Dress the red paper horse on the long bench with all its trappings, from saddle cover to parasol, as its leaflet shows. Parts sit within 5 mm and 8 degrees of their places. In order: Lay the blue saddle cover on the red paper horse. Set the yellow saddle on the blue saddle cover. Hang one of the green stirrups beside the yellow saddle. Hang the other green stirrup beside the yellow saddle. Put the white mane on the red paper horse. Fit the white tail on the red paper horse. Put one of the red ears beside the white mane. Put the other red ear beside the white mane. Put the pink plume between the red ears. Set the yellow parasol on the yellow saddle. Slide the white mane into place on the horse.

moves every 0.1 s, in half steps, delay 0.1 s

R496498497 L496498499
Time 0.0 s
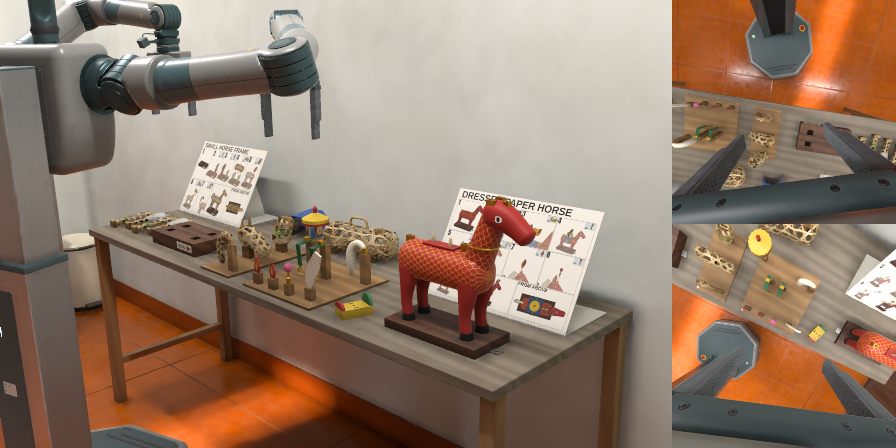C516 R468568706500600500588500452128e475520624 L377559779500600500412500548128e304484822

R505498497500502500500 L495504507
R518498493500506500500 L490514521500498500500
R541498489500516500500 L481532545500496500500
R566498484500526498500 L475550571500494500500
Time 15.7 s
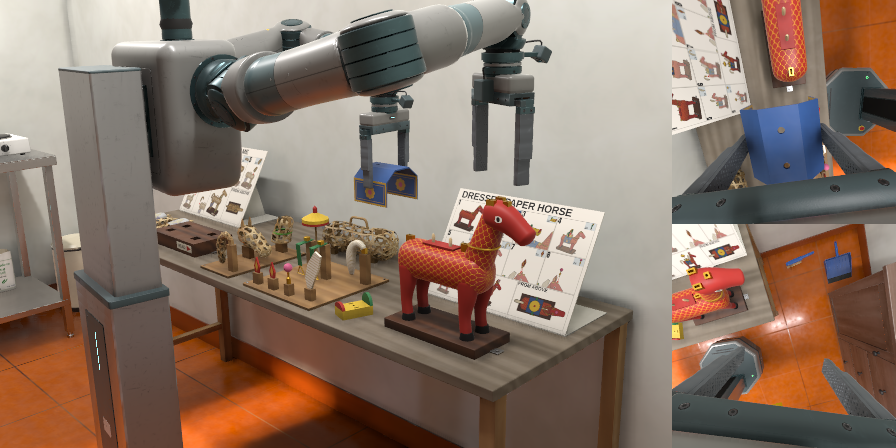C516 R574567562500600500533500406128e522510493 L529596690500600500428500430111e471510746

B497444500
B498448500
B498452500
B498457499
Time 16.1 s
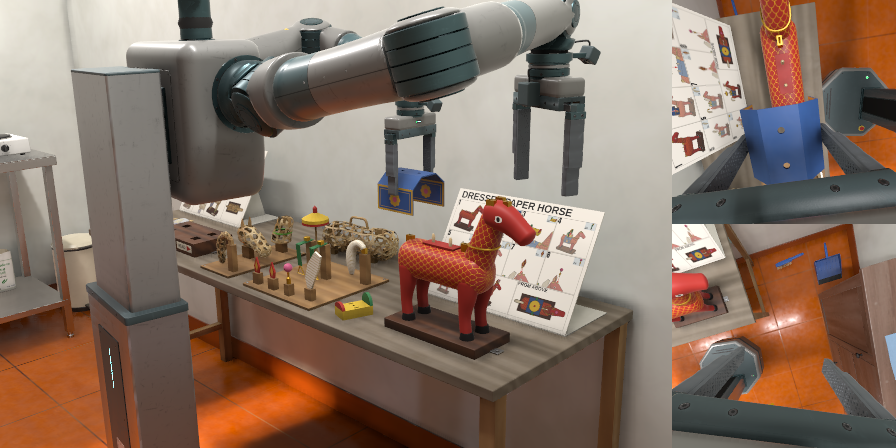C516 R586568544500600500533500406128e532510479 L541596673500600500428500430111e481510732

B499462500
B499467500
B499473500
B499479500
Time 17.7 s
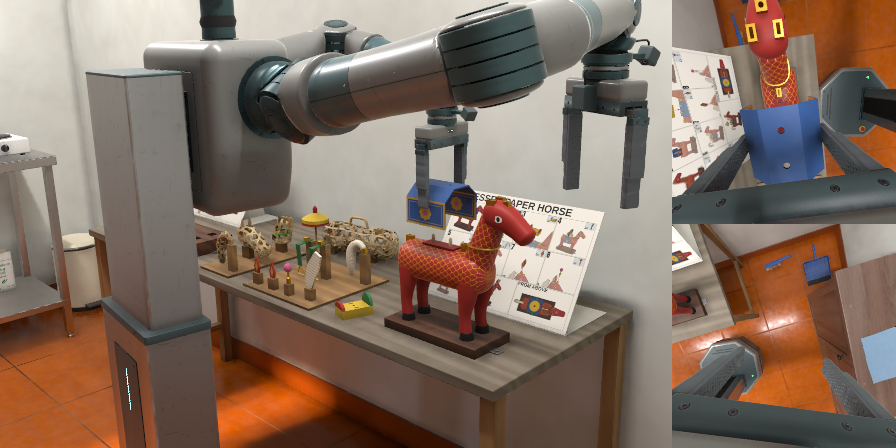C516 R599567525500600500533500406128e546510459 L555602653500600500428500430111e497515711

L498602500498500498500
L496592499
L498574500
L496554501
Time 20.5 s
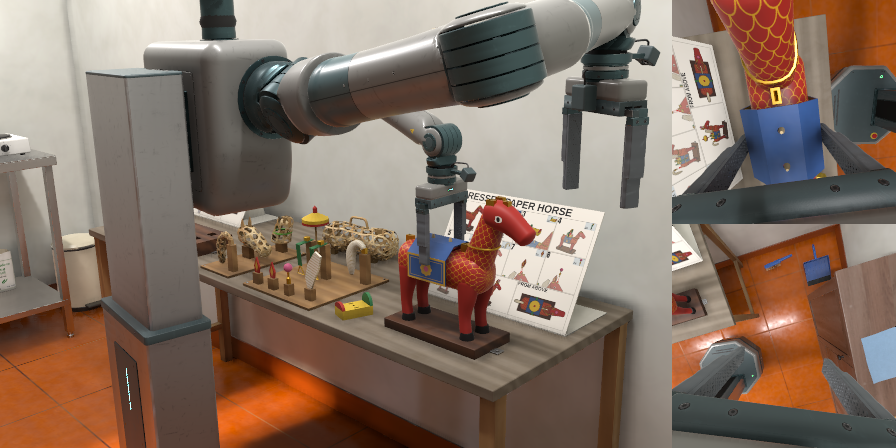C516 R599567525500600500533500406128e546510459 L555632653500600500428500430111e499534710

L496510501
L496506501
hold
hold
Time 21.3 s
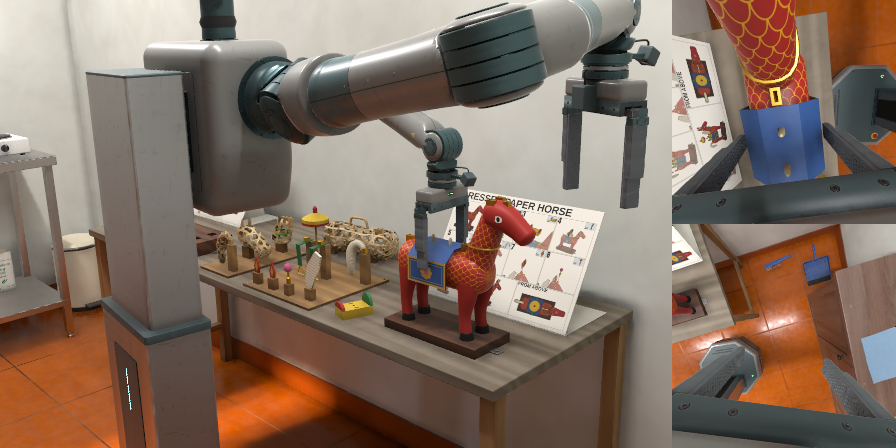C516 R599567525500600500533500406128e546510459 L555634653500600500428500430125e499534709

L496488499
L496472499
L496442501
L496408501500502500500
L489394506500510500497
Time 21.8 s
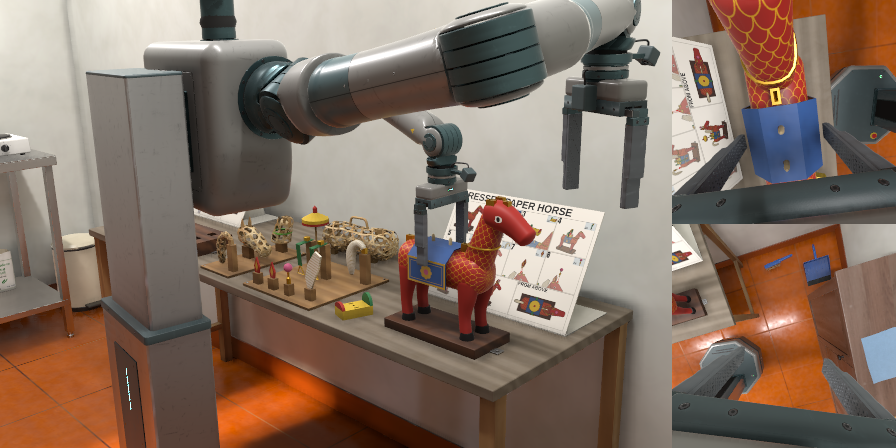C516 R599567525500600500533500406128e546510459 L555630653500600500428500430125e499532710

L477406512500522500500
L464436520500534500496
L456464526500542502500
L454482530502546502496
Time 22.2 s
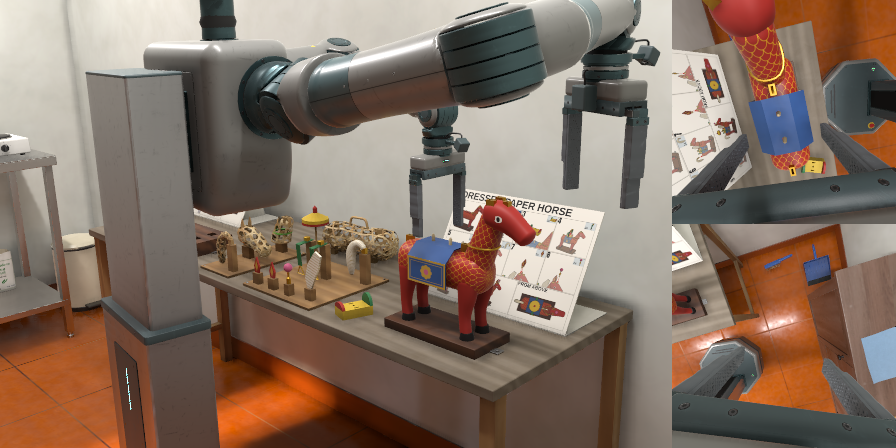C516 R599567525500600500533500406128e546510459 L551614655501600500419501441119e494521715

L452492530502546502500e472488527
L452494528500546500496e470492529
L452496528500546500500e468494531
L452498530500548500497e465498532
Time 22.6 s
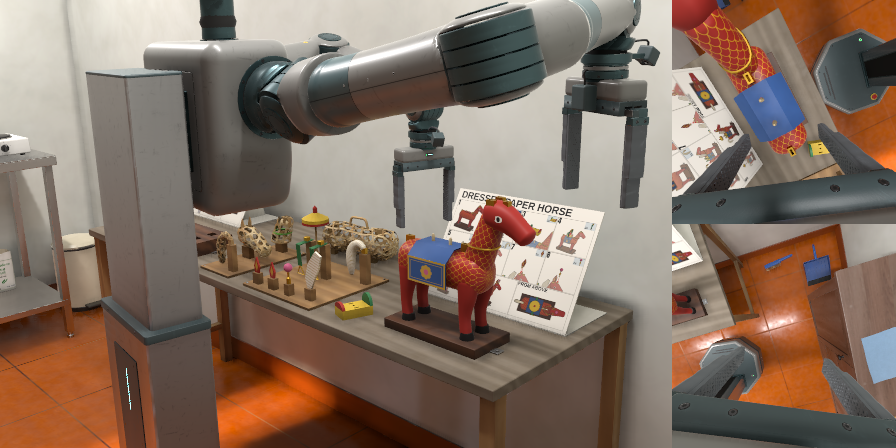C516 R599567525500600500533500406128e546510459 L544612660500600500406500466111e488519721

L452500530500548500500e466498530
L452498530500548500496
L452498528500546500500
L452498528500546500496
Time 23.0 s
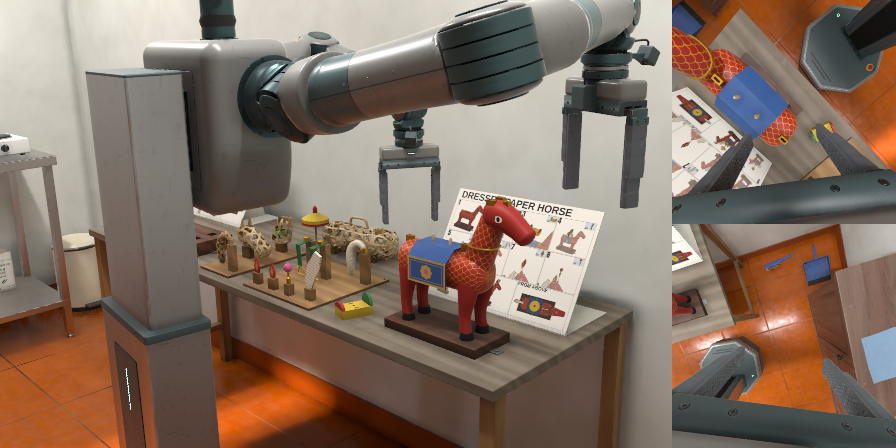C516 R599567525500600500533500406128e546510459 L536612665501600500400501494104e481518727

L452498528500548502500
L452498530502548502496
L452500530502548500500
L452500530500546500497
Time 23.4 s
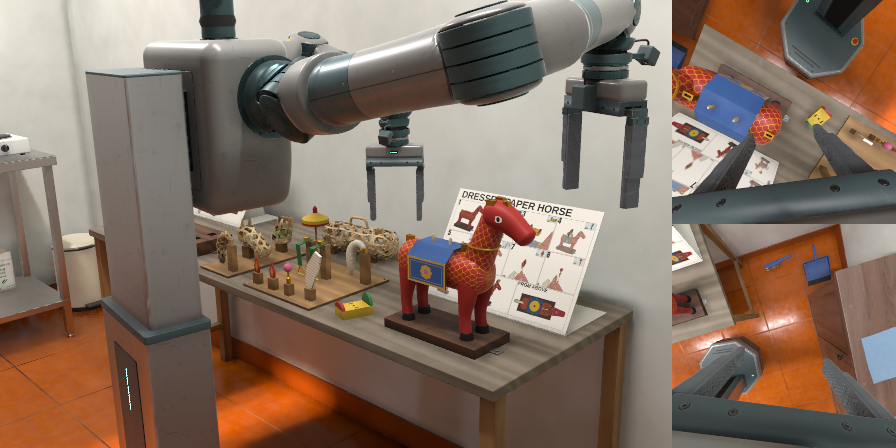C516 R599567525500600500533500406128e546510459 L529612669500600500402500519096e476518730

L452500528500546500500
L452498530500546500496e459494523
L452498530500548500500e459490521
L452502528500548500496
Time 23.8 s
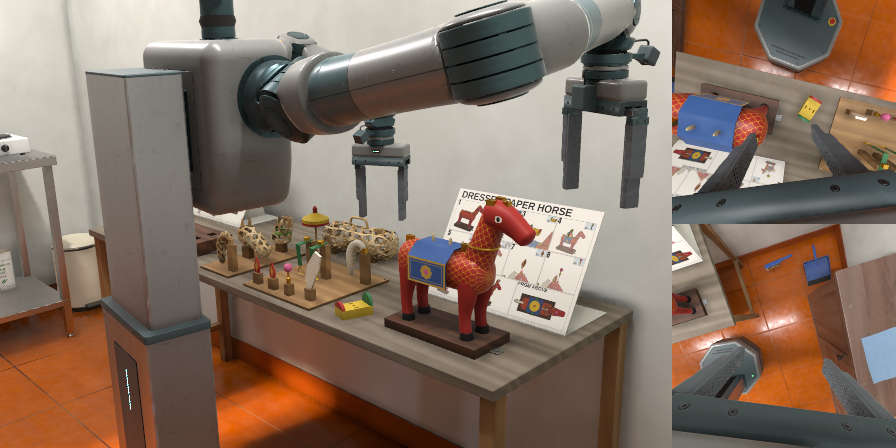C516 R599567525500600500533500406128e546510459 L521612674501600500411501545089e468518735

L452508528500548502500
L452522528502548502496
L454536530502546500500
L456564526500542500500
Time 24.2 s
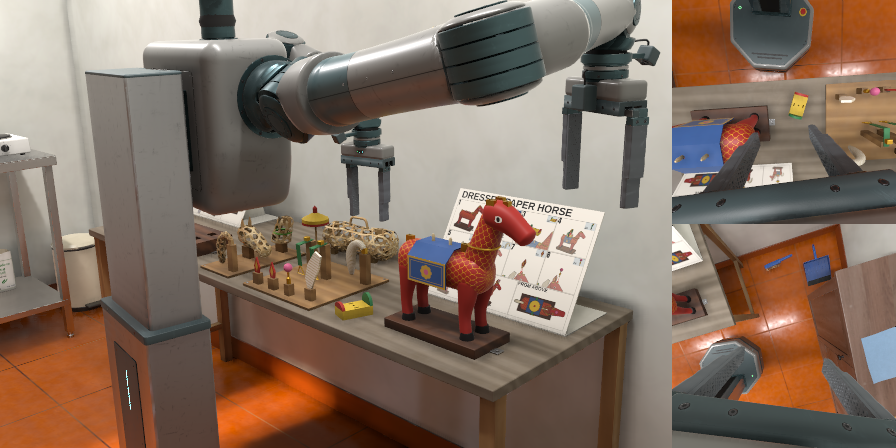C516 R599567525500600500533500406128e546510459 L512615680500600500430500571081e459519740

L461594523500536500500
L468620518500530500497e492572509
L475632514500524500500
L480636510500518500500
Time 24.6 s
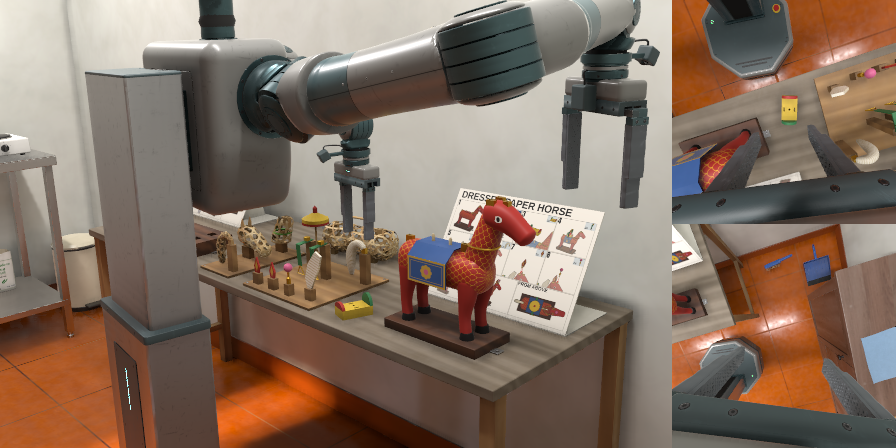C516 R599567525500600500533500406128e546510459 L506631683500600500447500585078e456530742

L482636509500516500500
L484620509500514498500
L486592508500512498500
L491556504
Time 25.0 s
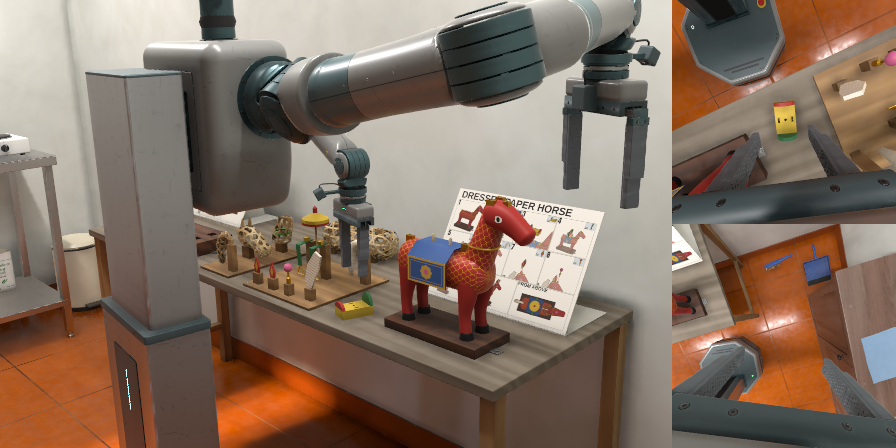C516 R599567525500600500533500406128e546510459 L504651685499600500454500589078e456542741

L496526501
L498508500
hold
hold
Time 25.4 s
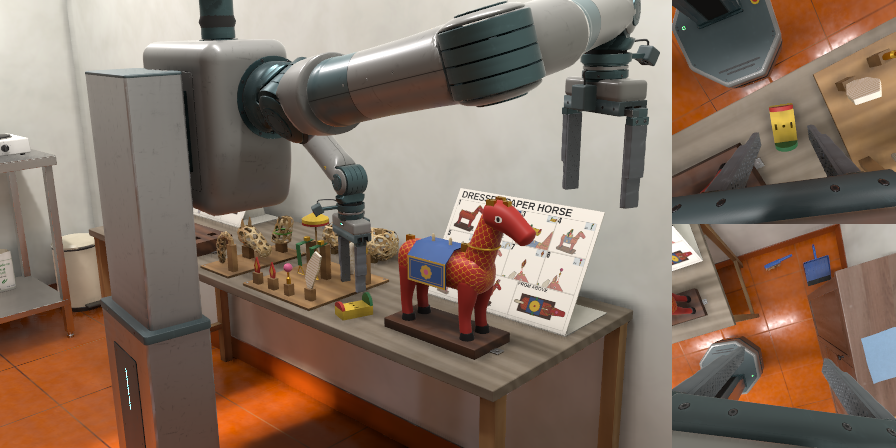C516 R599567525500600500533500406128e546510459 L503659685500600500457500590078e456547740

hold
L496510501
L496522499
L496540499e512522490
L498554500
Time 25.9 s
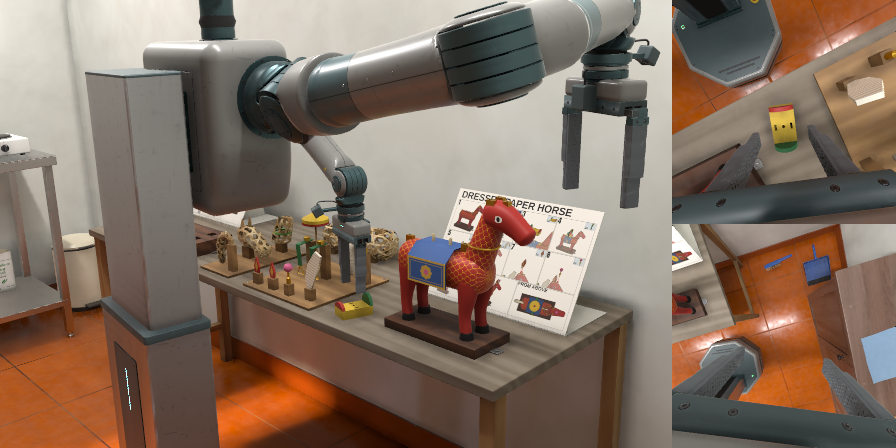C516 R599567525500600500533500406128e546510459 L503660685500600500457500590078e456548740

L498562502
L498564500
L498554500500502500500
L498540500
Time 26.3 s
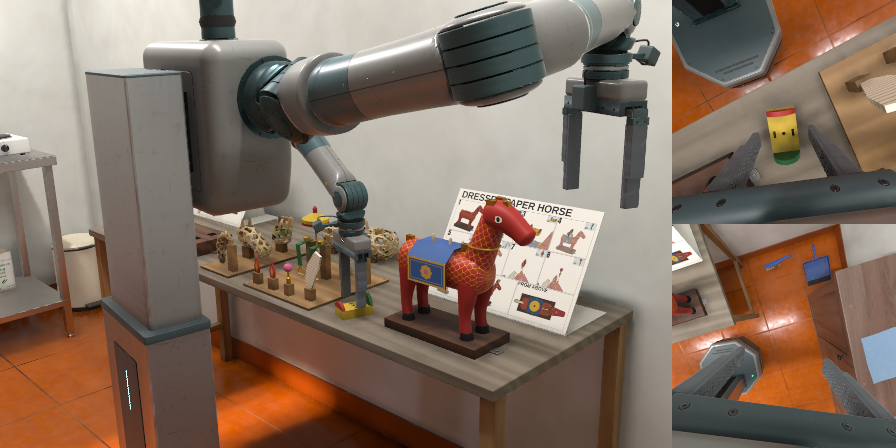C516 R599567525500600500533500406128e546510459 L503672685500600500457500590078e458555737

L498522502
L498510500
hold
L498500500500500500466
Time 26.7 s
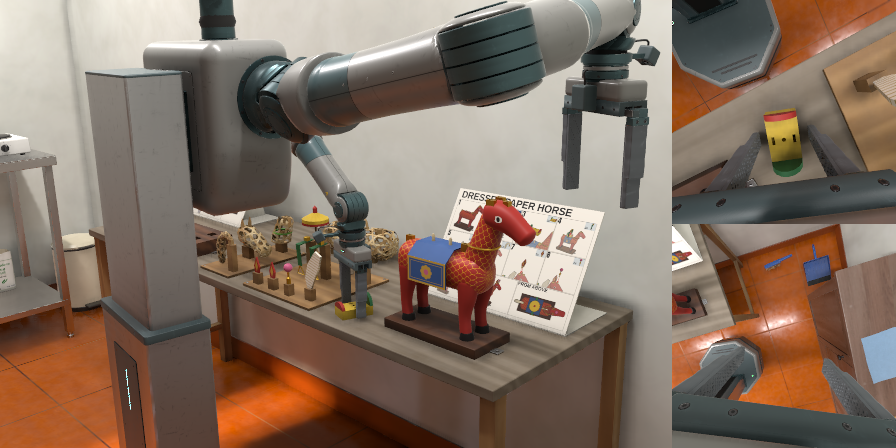C516 R599567525500600500533500406128e546510459 L503676685500600500458500591078e459558736

hold
hold
L498500502
hold
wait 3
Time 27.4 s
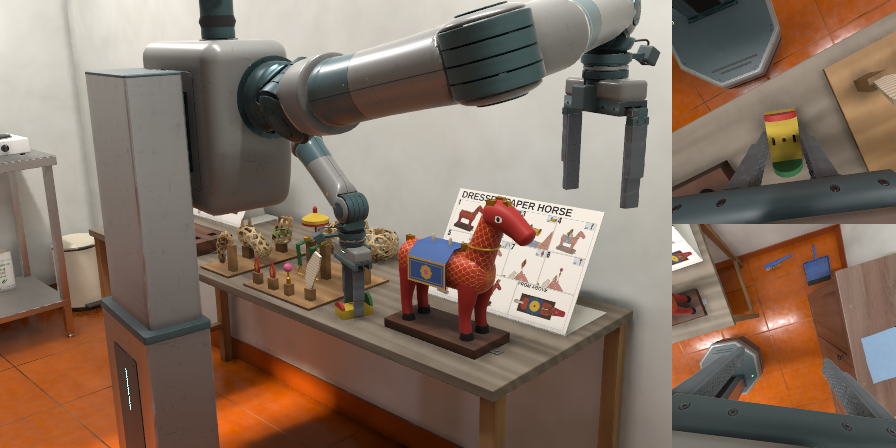C516 R599567525500600500533500406128e546510459 L503676685500600500458500591047e459558736

L498500500
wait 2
L498484500
L498464500
L500428500500498498500
L503400496500494500500
L507378495500490500500e497424518
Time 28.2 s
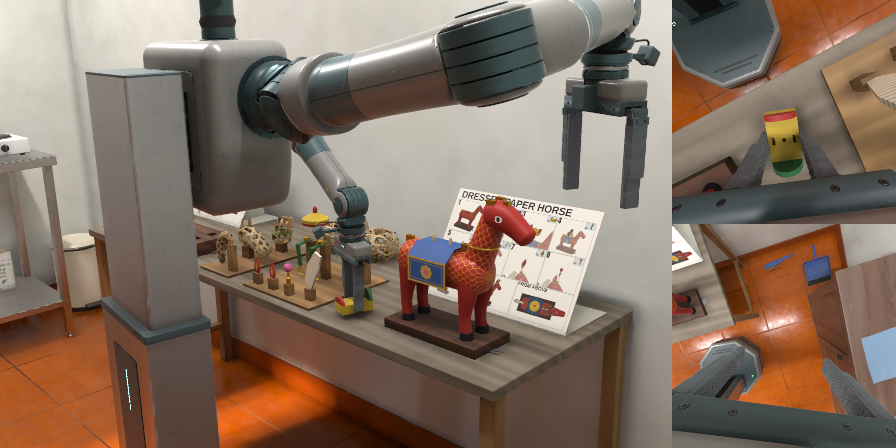C516 R599567525500600500533500406128e546510459 L503669685500600500457500590047e457552739

L510370492500486502500e504416513
L514366488500482500500e507416507
L519366485500476500500e509416504
L524368482500472500500
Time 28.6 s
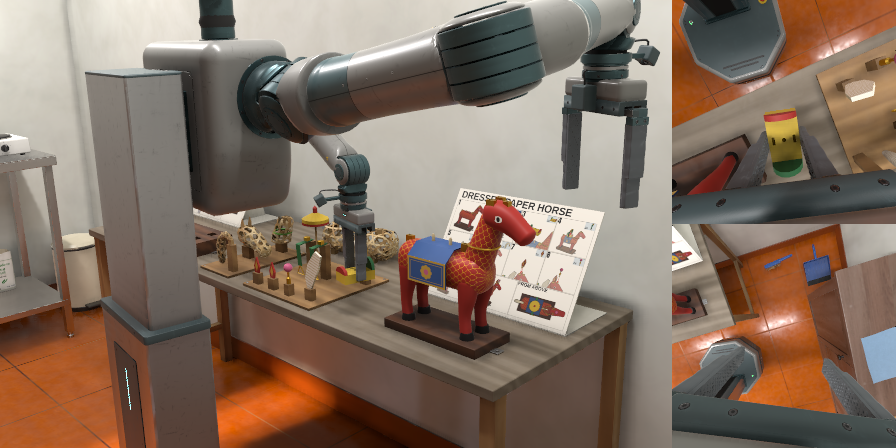C516 R599567525500600500533500406128e546510459 L506647683500600500449500586047e458537741

L528370481500468502500
L532376480500464502500
L535386478500460502500
L535406474500458500500e532444480
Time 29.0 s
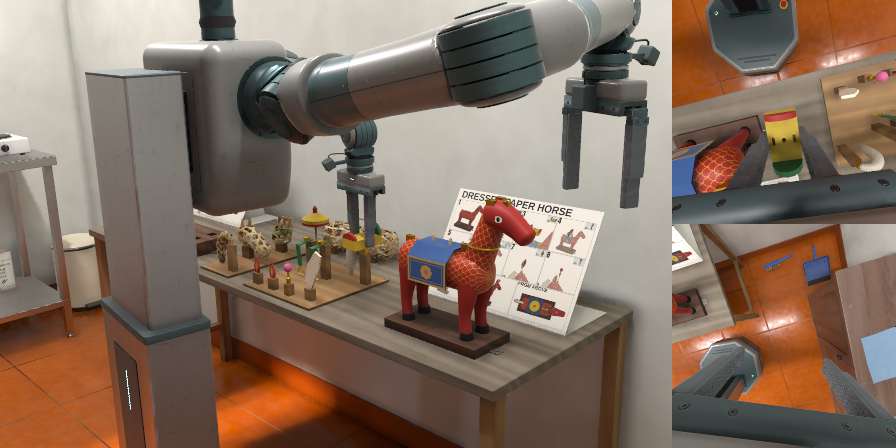C516 R599567525500600500533500406128e546510459 L510627681500600500436500577047e459527740

L538428473500456500500e534454480
L540450473500456500500
L540466473500454500500
L539478475500454500500
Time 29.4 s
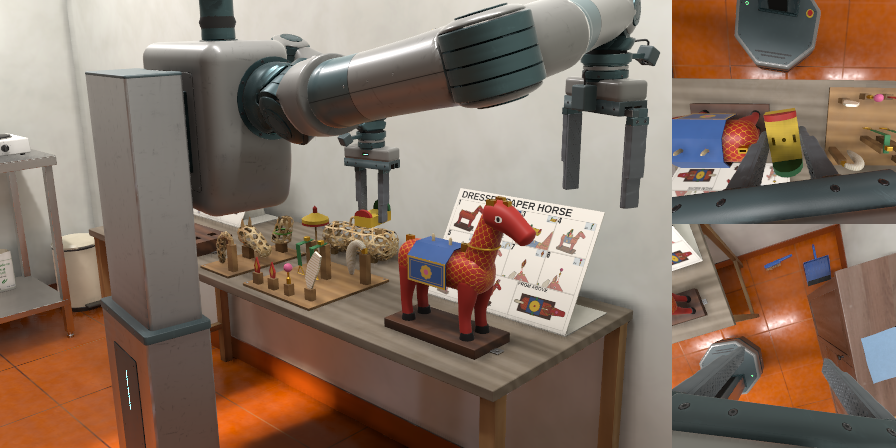C516 R599567525500600500533500406128e546510459 L518613676499600501416499555047e467518736

L542486473500456498500
L539492475498456498500
L540496473498456498500
L540496473500454498500
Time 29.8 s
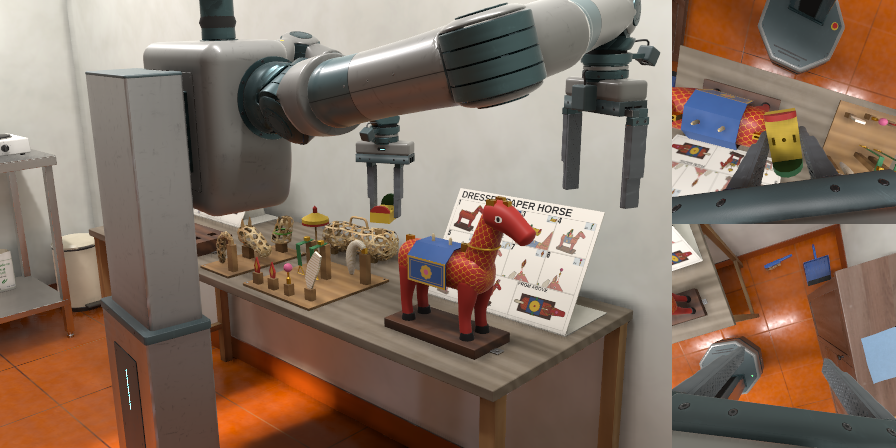C516 R599567525500600500533500406128e546510459 L526611671499600500405499530047e473518732

L540496473500454498500
L540498473500456498500e540498471
L539498475500456498500
L539496475500456498500
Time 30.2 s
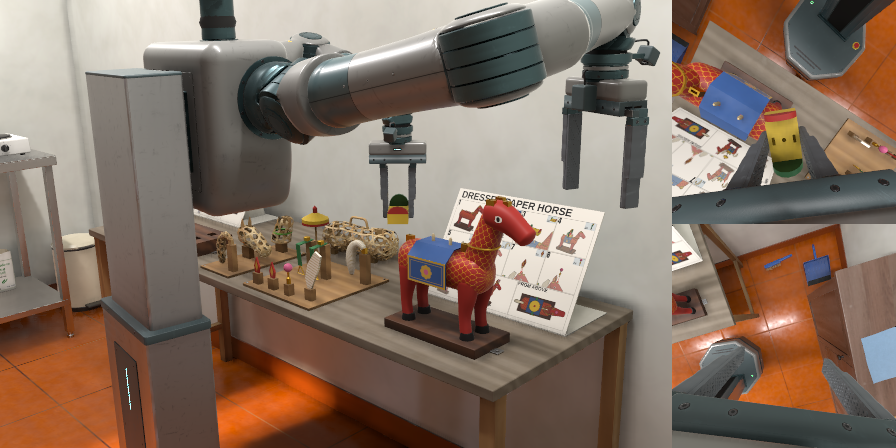C516 R599567525500600500533500406128e546510459 L533610667500600500400500504047e480518727

L539496475500454500500
L540496473498454500500
L540496473498456498500
L540496473500456498500
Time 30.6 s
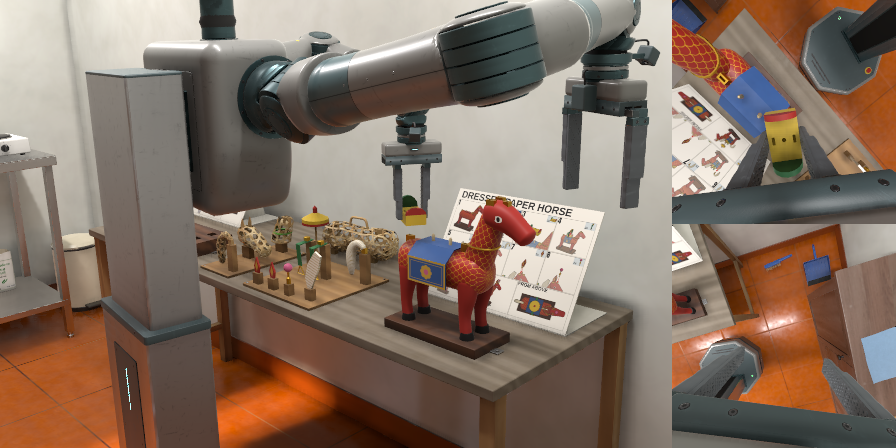C516 R599567525500600500533500406128e546510459 L541610662499600500403499476047e486519722

L540496473500456498500
L540496473500454500500
L539498475500454498500
L539504475500456498500e536504462
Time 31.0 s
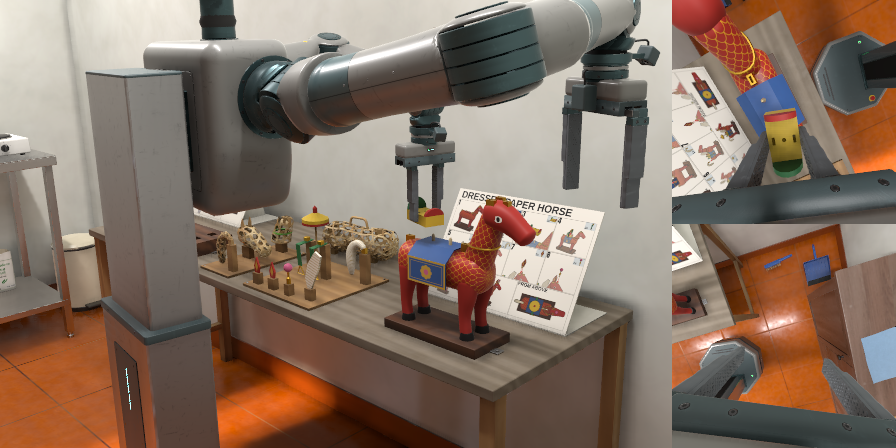C516 R599567525500600500533500406128e546510459 L548610658499600500413500451047e492519716

L537510476500458498500e536506460
L528522481500468500500
L517530487500478500500
L507524495
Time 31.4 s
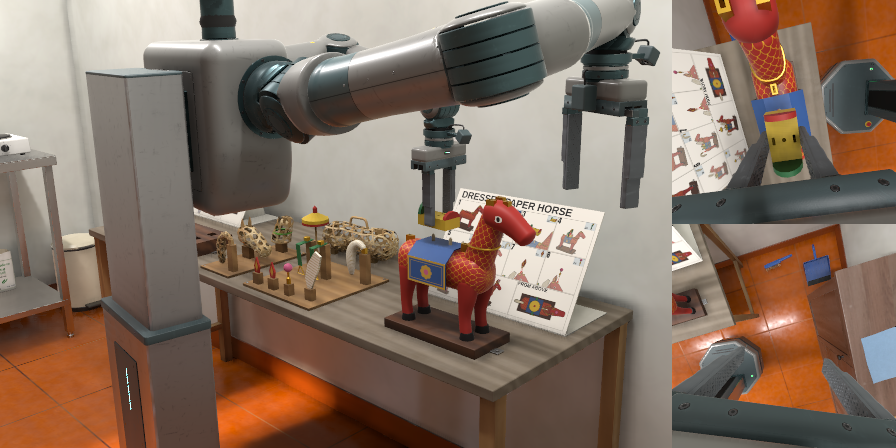C516 R599567525500600500533500406128e546510459 L554612654499600500425500434047e497520712

L500512498498496498500
hold
hold
hold
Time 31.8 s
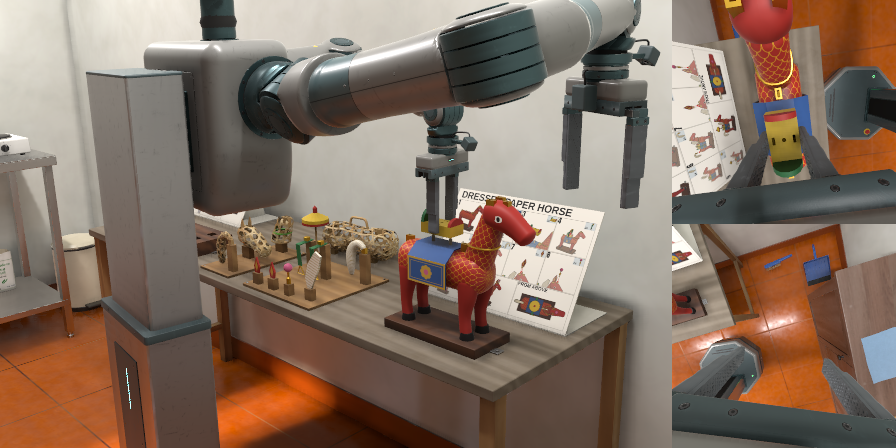C516 R599567525500600500533500406128e546510459 L555615653500600500428500430047e497522711

hold
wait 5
L498498502502500500500
L498502502
L498506500
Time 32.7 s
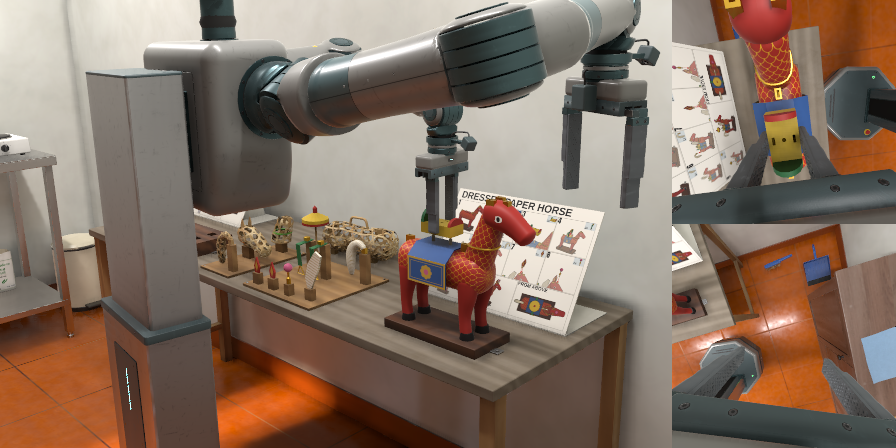C516 R599567525500600500533500406128e546510459 L555615653500600500428500430047e497522711

L496510499
L496512499
L496512501
L496512501
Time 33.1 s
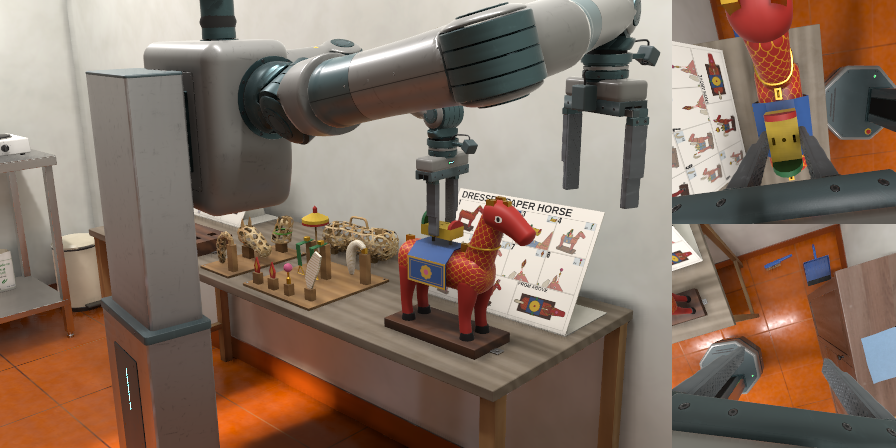C516 R599567525500600500533500406128e546510459 L555617653500600501428500430047e498523711

L496512501
L498512500
L498514500
L498512500
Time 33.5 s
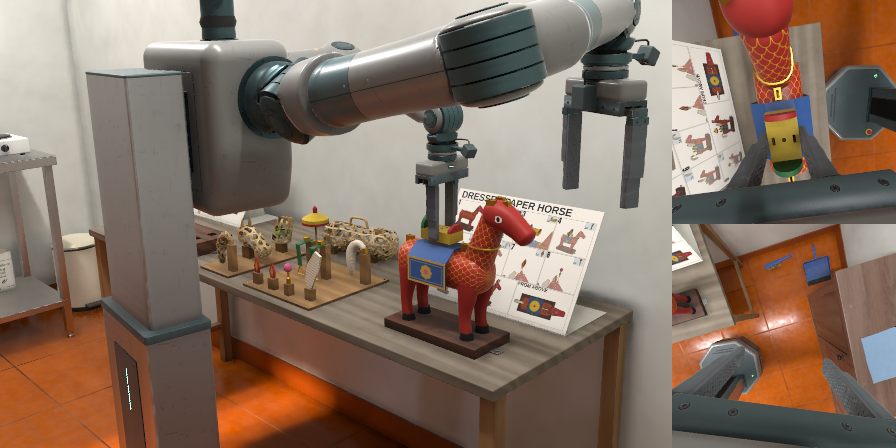C516 R599567525500600500533500406128e546510459 L555619653500600501428500430047e498525710

L496510501
hold
hold
hold
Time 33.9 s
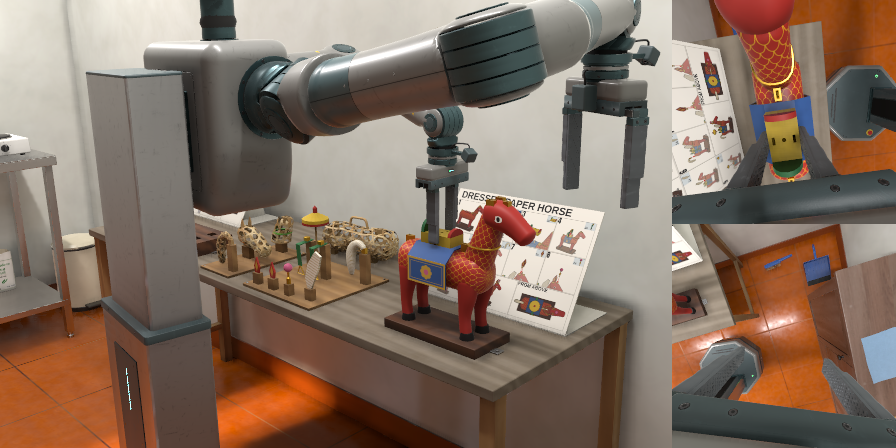C516 R599567525500600500533500406128e546510459 L555621653500600500428500430047e498526711

hold
L498500500500500500515
hold
hold
hold
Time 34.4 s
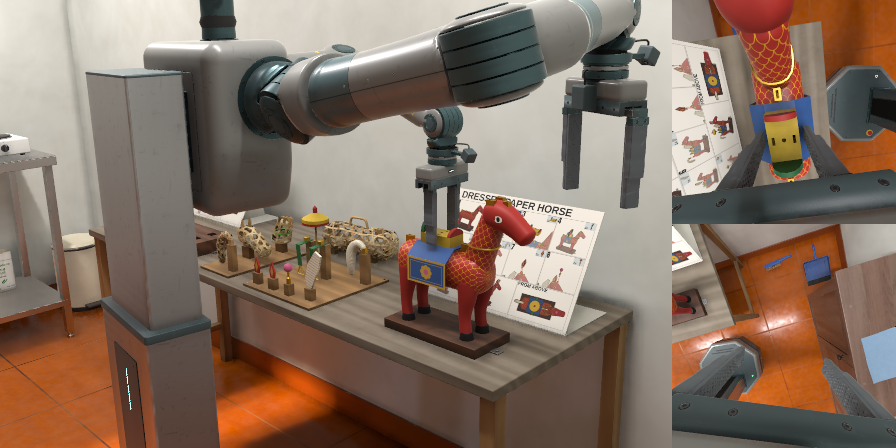C516 R599567525500600500533500406128e546510459 L555621653500600500428500430062e498526711

L498488502
L496472501
L496444501
L493412503
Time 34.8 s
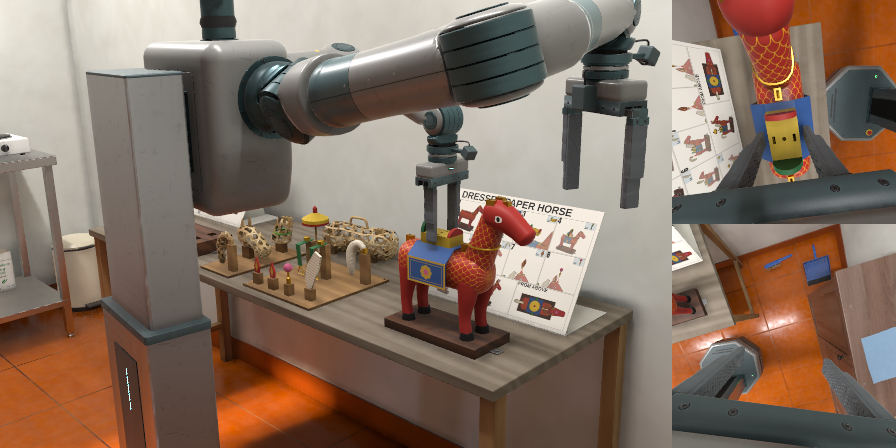C516 R599567525500600500533500406128e546510459 L555619653500600500428500430062e498525711

L480406521500490500497
L460424549500476500500
L437458578500464500500e433462565
L426484592500458498497
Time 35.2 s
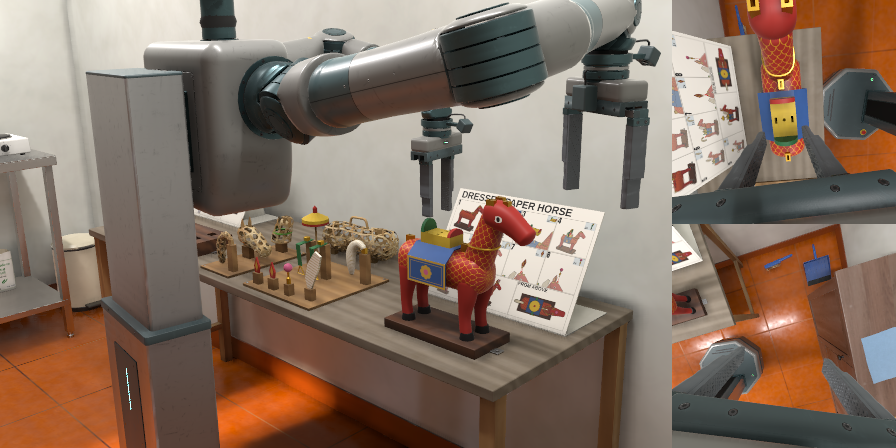C516 R599567524500600500533500406128e546510459 L550604660500600501436501423059e491515718

L423502597502454498495
L421516597502454498500
L423526595500454500497
L423534595500454498500
